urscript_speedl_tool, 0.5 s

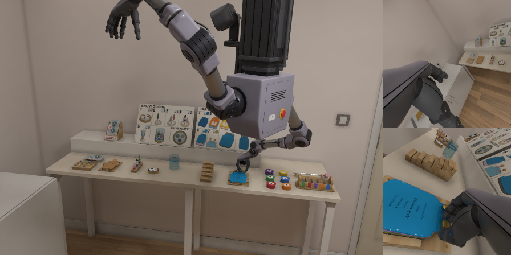R 360 887 1966, 1 100 0, -88 1 47, 21, tips 15 29 124, 22 65 125, 5 65 125, -11 40 66, -27 38 59. L -234 29 1245, 0 100 0, 74 0 -68, 96, tips 15 12 123, 26 -105 124, 5 -106 125, -16 -106 122, -40 -102 103. Base. Camera 1783, 1 29 96, 100 -2 0

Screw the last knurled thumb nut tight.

speedl(in_tool([0.000, -0.001, 0.000, 0.00, -0.01, -1.85]), a=5) # right
rq_move(198) # right
set_thumb([0.000, 0.000, 0.000]) # right
set_index([0.000, 0.000, 0.000]) # right
set_middle([0.000, 0.000, 0.000]) # right
set_ring([0.000, 0.000, 0.000]) # right
set_little([0.000, 0.000, 0.000]) # right
speedl(in_tool([0.000, 0.000, 0.000, 0.00, 0.00, 0.00]), a=5) # left
rq_move(0) # left
set_thumb([0.000, 0.000, 0.000]) # left
set_index([0.000, 0.000, 0.000]) # left
set_middle([0.000, 0.000, 0.000]) # left
set_ring([0.000, 0.000, 0.000]) # left
set_little([0.000, 0.000, 0.000]) # left
set_base([0.000, 0.000, 0.000])
